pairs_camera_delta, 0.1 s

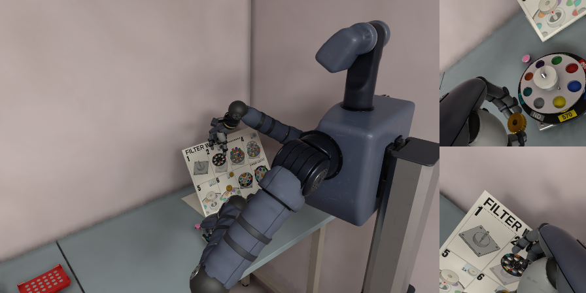R -7 14 1442, 3 91 42, -66 -30 69, 40, tips 15 9 124, 15 84 125, 7 43 74, -10 40 66, -22 39 59. L -9 327 1220, 3 90 43, 72 28 -64, 23, tips 15 -27 124, 24 -65 126, 6 -66 126, -10 -40 61, -21 -40 55. Camera 891, -3 -91 -42

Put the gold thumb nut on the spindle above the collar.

R: position x=+0 y=+0 z=+1 rotation rx=-0.1 ry=+0.0 rz=+0.0 grip=-1 thumb thumb_x=+0 thumb_y=+1 thumb_z=+0 index index_x=+0 index_y=+0 index_z=+0 middle middle_x=+0 middle_y=+0 middle_z=+0 ring ring_x=+0 ring_y=+0 ring_z=+0 little little_x=+0 little_y=+0 little_z=+0 | L: position x=+12 y=-47 z=+40 rotation rx=-0.1 ry=-3.4 rz=-1.6 grip=-15 thumb thumb_x=+1 thumb_y=-11 thumb_z=-3 index index_x=-1 index_y=+6 index_z=-1 middle middle_x=+0 middle_y=+6 middle_z=-2 ring ring_x=+0 ring_y=+0 ring_z=-2 little little_x=+0 little_y=+0 little_z=-2
